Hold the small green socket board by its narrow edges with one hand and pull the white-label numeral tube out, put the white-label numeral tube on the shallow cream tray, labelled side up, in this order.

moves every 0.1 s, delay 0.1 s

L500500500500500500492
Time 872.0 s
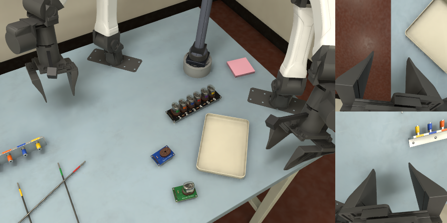C552 R421671395500595469414485451075 L566673345481592465472529592075

R504500496499496503500 L496498497500502501500
R510499490498490509500 L490495493500504503490
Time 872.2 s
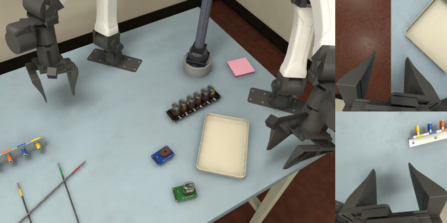C552 R422671395500595469414485451075 L566673345481592465472529592067

R520499482497484513500 L484493489500506505500
R529500476497478516500 L479492486500508506492
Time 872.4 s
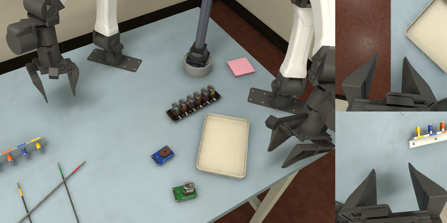C552 R423671394500595469416483448075 L566673345480592466472528592059

R533498472496476517500 L476491485500510507500
R532495471495475517500 L476491484500510507492
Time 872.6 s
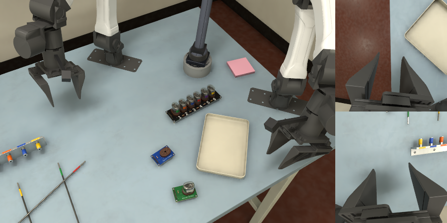C552 R429671390497595468424477439075 L564673344478592468475526593051

R531494470495475517500 L476492483501510507500
R531495469494475517500 L476492484501510507500
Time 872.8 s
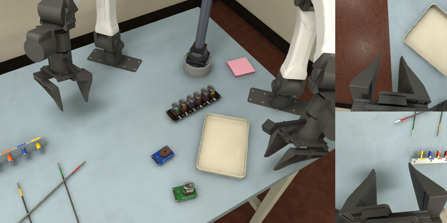C552 R435671387495594466435472430075 L561673342474592470477524594043

R531495467494475518500 L476493485502511507500
R532495467493474518500 L476494487503511507500
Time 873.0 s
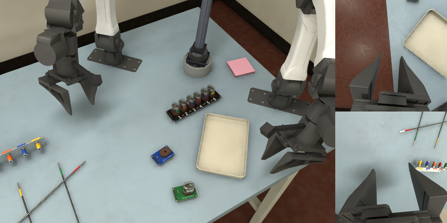C552 R440671383494593464446467423075 L558672339471592473480522595043

R531495468494474517500 L477496488504511507500
R530495468494474517500 L478497490504511508500
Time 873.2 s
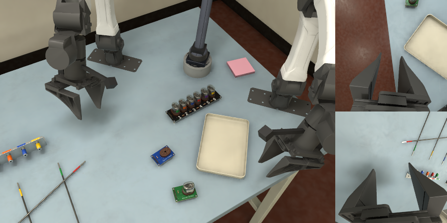C552 R446671380492592462459462417075 L556672337468591475484521596043

R529496468494474517500 L478498492504511508500
R531498468493474517500 L479498492504511508500
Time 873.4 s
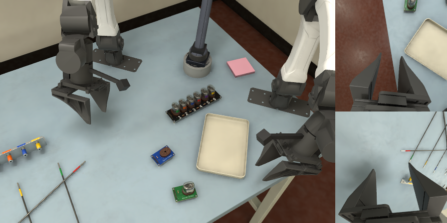C552 R451671376491591460472459413075 L553672335464591478487519597043

R532499469493473517500 L478498492504511508500
R532499470494473517500 L478498490504511508500
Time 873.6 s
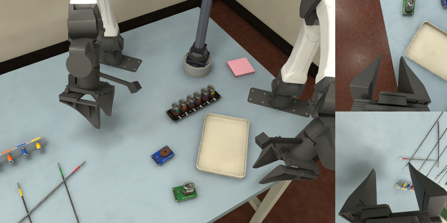C552 R457672373491590457486456411075 L551672334461590481491516598043

R531499471494473517500 L479499490504511508500
R530498471493473516500 L481500490504510507500
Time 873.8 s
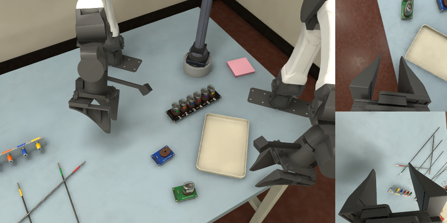C552 R462673370491589455501454411075 L549672332458589484494515599043

R529499472493473516500 L482501492504510507500
R529500474494473516500 L482501493505510507500
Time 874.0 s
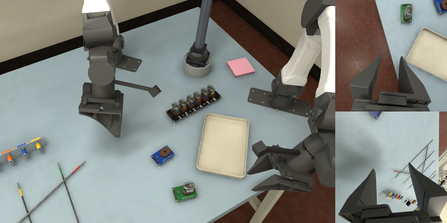C552 R467673367491587452515453413075 L546673330455588487497513599043

R530500473494473517500 L482501494505511508500
R531499473494472517500 L482502494505511508500
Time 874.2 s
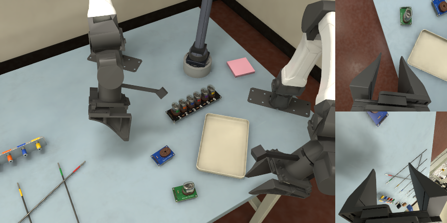C552 R471674364491586449528453416075 L545673328452587491501511599043

R531499473494472516500 L483502495504511508500
R529499474494472516500 L483503496504511508500
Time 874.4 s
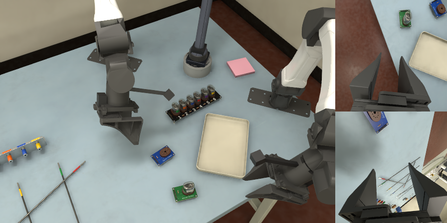C552 R476674361492584447542454421075 L543674326450586494505509599043

R527500474494472516500 L483502497504511508500
R527500476494472516500 L484502497505511508500
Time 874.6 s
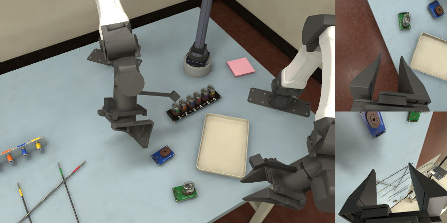C552 R480674358494583445554456428075 L541675325447585498508508599043

R527501476494472517500 L485502498505510508500
R526502476494472517500 L485502499505510508500
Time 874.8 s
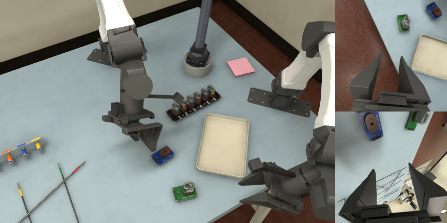C552 R484674356496582443566459437075 L540675324445583501512507599043

R527503477494471516500 L486503500505510508500
R527504478495470515500 L485503500505510508500
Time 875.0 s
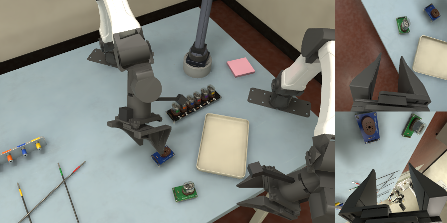C552 R488675353498581441576463446075 L538676323443582505516505599043

R527505480495470514500 L485503500505510508500
R528506481495470514500 L486503501505510508500
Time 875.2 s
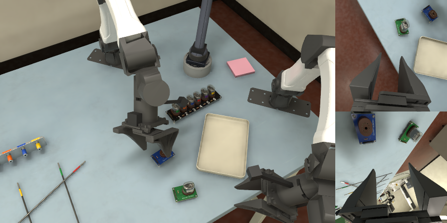C552 R492676350500580439584467457075 L537677323441580509519504598043

R528506482495469514500 L486503503505510508500
R527507484495469514500 L486503504505510508500
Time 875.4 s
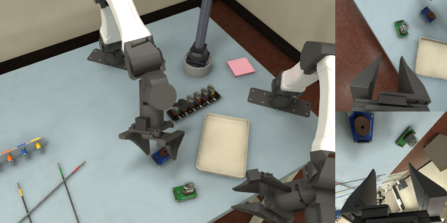C552 R495676348503579438591472468075 L535677322439579512523503597043

R526507484495469514500 L487503504504509508500
R524506485495469514500 L487503504504509507500
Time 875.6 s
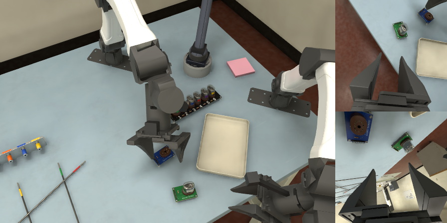C552 R498677347506578438596478481075 L534678322438577516527502596043

R523507485495470514500 L488503505504508507500
R522507485494470514500 L488502504504507506500
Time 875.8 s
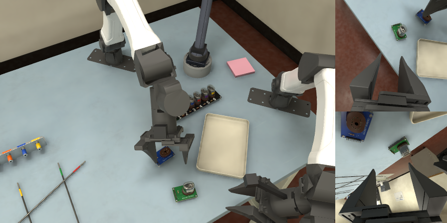C552 R501678345509578438599484494075 L533679322437575519530501595043

R522509485494473512500 L489503505504507506500
R523510485495476511500 L490503504
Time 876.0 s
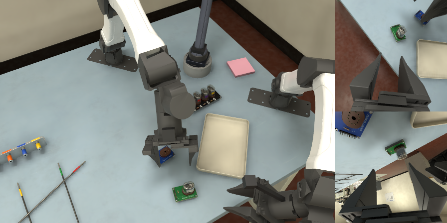C552 R503679344512577438599490506075 L532679323436574522533501594043

R522514484496482508500 L491502504503505505500
R520519483497489505500 L493502504
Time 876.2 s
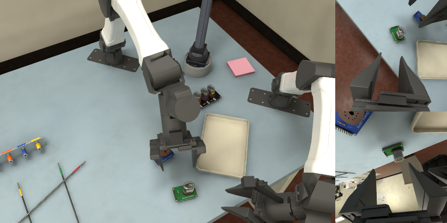C552 R506681342514577438599496517075 L531679323435572524535500594043

R515520485498494503500 L494501503502503504500
hold
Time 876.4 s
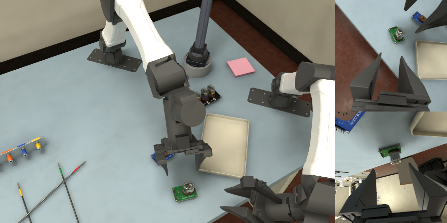C552 R508683340515577438598498521075 L530680323435572525536500593043

L495501501
hold
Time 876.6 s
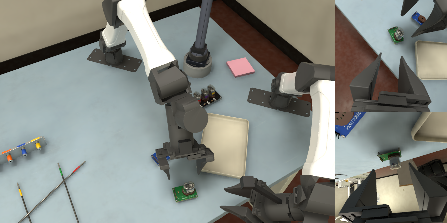C552 R508686340514578439598499522075 L530679324435571526537500593043

hold
R506503490497498499500
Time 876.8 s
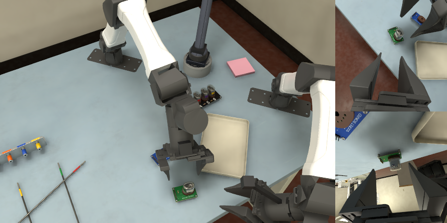C552 R508686339514578439597500522075 L530679324435571526537500593043

R504512487498495499500
R503520484499494499500
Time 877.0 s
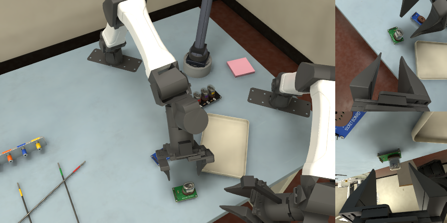C552 R508686339515577438597499522075 L530679324435571526537500593043

R502527484500494500500
R500531487501495500500
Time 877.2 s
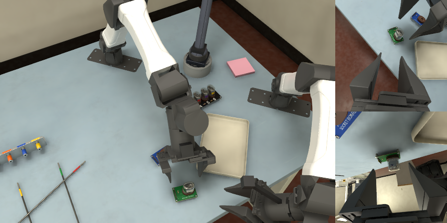C552 R509688338516577438597499525075 L530679324435571526537500593043

R498531491501497501500
R498526493501498500500
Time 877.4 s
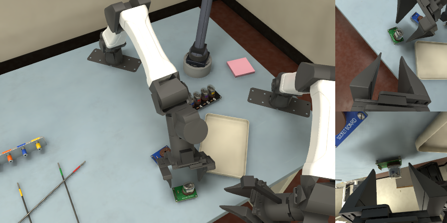C552 R508693337517578440596500526075 L530679324435571526537500593043

R499522496500498500500
R499520498
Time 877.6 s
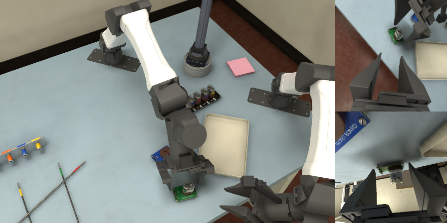C552 R508695336517578440596500527075 L530679324435571526537500593043

R498519499
R497518500502499501500
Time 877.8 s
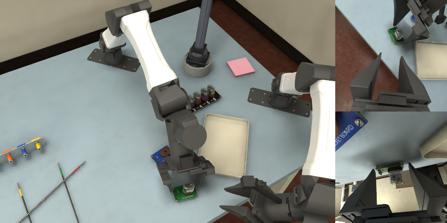C552 R509696336517578440596500527075 L530679324435571526537500593043

R497516500
hold
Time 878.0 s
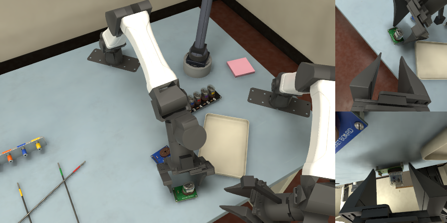C552 R509697336518578440596500528075 L530679324435571526537500593043

R497513500502499501476
hold
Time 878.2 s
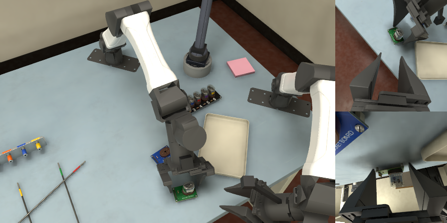C552 R509697336517578440596500528074 L530679324435571526537500593043

R497513500
hold
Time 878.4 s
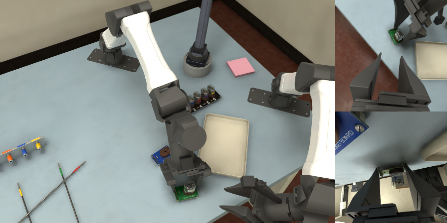C552 R509697336518578440596500528059 L530679324435571526537500593043

hold
R498506500501494500500 L495502501502502502500
R500496500499487499490 L493503503502503502500
R500494501499479499500 L491503505502504502500
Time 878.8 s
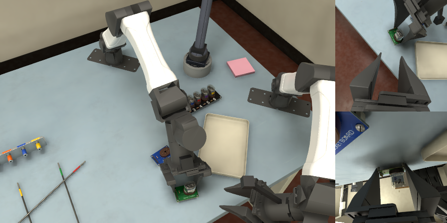C552 R509697336518578440596500529059 L530679324435571526537500593043

R499497502500473499500 L488504507502505502500
R498502504502469499500 L486504508501505501500
